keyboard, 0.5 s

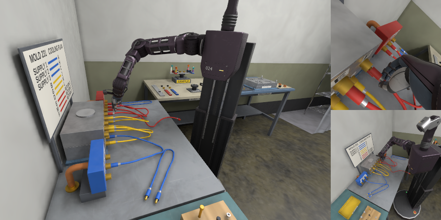R -292 452 892, -3 99 -14, -42 11 90, 5, tips 12 30 104, 19 48 104, 5 46 106, -8 34 48, -18 34 43. Base. Camera 572, 3 44 90, 100 -7 0

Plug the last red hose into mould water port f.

> a9 s4 x5 ring -1 1 -1
